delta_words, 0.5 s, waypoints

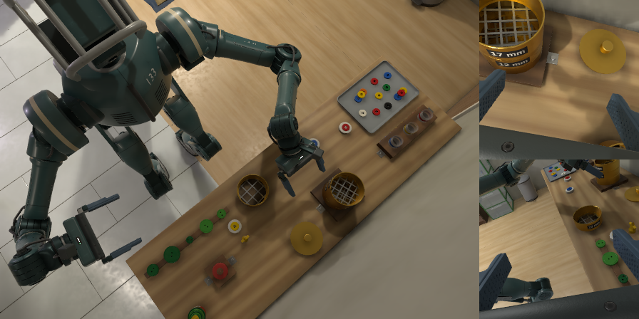R -274 776 70, 79 36 50, 50 9 -86, 110. L 203 917 200, 41 75 -52, -78 0 -63, 110. Base. Camera 1047, 0 96 28, 100 0 0

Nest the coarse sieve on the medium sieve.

R right 0 L left 169 down 65 away 15 tipaway 2 cw 13 tipleft 2 B500500500
